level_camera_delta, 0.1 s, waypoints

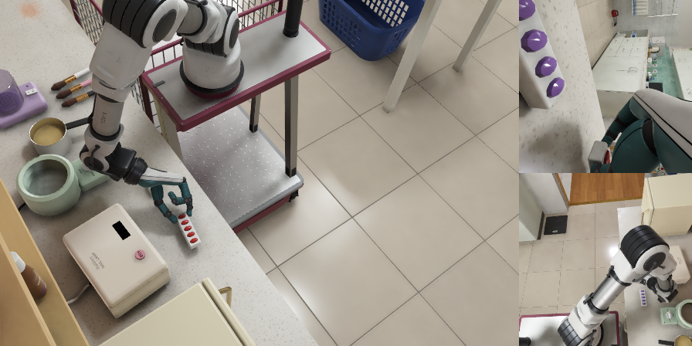R -118 1084 572, 38 63 -68, 87 1 50, 12, tips 15 28 124, 15 65 125, 6 44 68, -10 40 60. Camera 1121, 5 84 54, 100 -6 0

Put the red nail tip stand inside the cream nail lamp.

R491499485499536500488t501516495i502483495m500500496r500501497
